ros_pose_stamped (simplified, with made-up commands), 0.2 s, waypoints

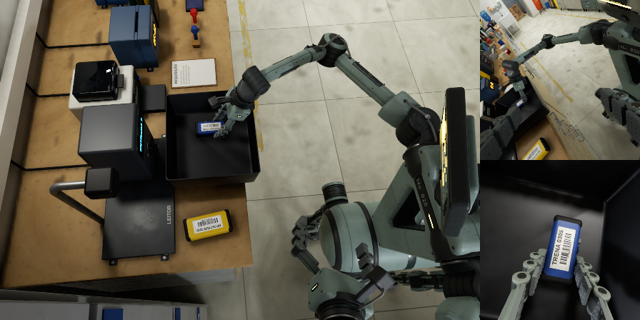R 635 -325 30, 44 0 -90, 0 -100 0, 44. L 436 89 330, -22 -81 -54, -87 41 -27, 116. Camera 621 199 960, -4 -40 -92, -100 9 1
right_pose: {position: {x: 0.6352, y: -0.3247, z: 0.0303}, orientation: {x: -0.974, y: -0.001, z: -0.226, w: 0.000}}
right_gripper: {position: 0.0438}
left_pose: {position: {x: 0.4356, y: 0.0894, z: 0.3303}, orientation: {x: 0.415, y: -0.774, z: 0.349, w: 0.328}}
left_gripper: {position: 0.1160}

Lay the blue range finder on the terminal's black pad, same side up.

right_pose: {position: {x: 0.6362, y: -0.3252, z: 0.0393}, orientation: {x: -0.974, y: -0.001, z: -0.226, w: 0.000}}
right_gripper: {position: 0.0331}
left_pose: {position: {x: 0.4356, y: 0.0892, z: 0.3303}, orientation: {x: 0.415, y: -0.774, z: 0.349, w: 0.328}}
